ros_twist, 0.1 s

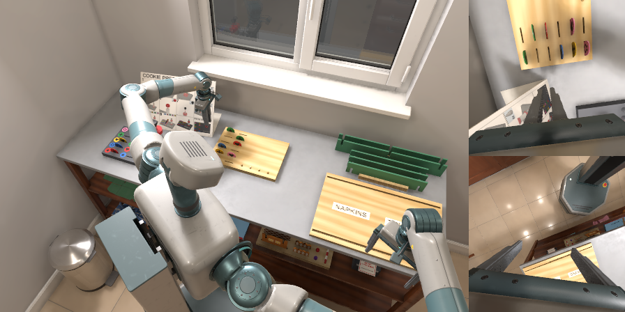R 470 -393 333, 0 0 -100, 0 100 0, 128. L 507 662 116, 0 0 -100, -86 -52 0, 17. Base. Camera -101 -451 1330, 36 53 -77, 80 -60 -4

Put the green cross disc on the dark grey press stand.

right_twist: {linear: {x: 0.000, y: 0.000, z: 0.000}, angular: {x: 0.00, y: 0.00, z: 0.00}}
right_gripper: {position: 0.128}
left_twist: {linear: {x: 0.133, y: -0.192, z: 0.006}, angular: {x: 0.00, y: 0.00, z: 0.00}}
left_gripper: {position: 0.017}
cmd_vel: {linear: {x: 0.000, y: 0.000}, angular: {z: 0.00}}
